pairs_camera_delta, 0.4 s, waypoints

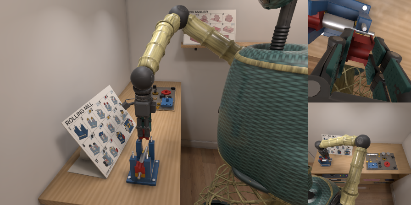R -41 118 755, 1 90 44, 14 -44 89, 31. Base. Camera 624, -1 -90 -44

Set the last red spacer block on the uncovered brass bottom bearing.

position x=+0 y=+31 z=+15 rotation rx=+0.0 ry=-0.2 rz=+0.0 grip=-11
